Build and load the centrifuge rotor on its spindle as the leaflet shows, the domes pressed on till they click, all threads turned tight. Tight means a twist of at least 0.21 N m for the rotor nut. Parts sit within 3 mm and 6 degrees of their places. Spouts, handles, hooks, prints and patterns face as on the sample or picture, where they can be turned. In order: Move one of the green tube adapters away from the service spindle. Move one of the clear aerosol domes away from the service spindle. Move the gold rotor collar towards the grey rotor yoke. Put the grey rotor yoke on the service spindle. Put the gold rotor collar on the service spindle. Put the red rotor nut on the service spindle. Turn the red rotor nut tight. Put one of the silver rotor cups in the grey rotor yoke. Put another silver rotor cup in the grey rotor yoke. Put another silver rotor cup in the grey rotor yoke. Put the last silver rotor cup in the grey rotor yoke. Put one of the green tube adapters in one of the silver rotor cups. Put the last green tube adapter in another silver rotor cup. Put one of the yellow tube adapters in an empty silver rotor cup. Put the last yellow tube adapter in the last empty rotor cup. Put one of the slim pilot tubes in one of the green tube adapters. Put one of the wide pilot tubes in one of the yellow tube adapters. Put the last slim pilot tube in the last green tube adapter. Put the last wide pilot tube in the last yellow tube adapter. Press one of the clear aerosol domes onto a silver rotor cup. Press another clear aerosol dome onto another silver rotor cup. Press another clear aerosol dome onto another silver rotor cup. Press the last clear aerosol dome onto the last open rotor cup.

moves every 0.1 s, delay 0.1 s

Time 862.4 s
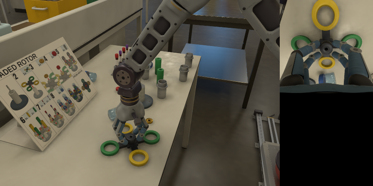C531 R490640408499600500406499466031t518477647i518524647m482524647r482476646e546504384

Rt500505500i500495500m500495500r500505500
Rt500505500i500495500m500495500r500505500
Rt500501500i500495500m500495500r500505500
Ri500500499m500495500r500505500
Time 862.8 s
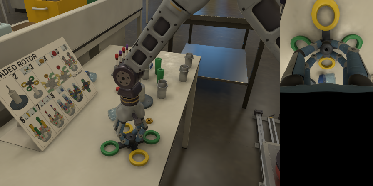C531 R490640408499600500406499466022t518481647i518519647m482517647r482483647e545504384

Ri500500499m500495500r500505500
Rm500495500r500505500
Rm500495500r500505500
Ri500501500m500495500r500505500
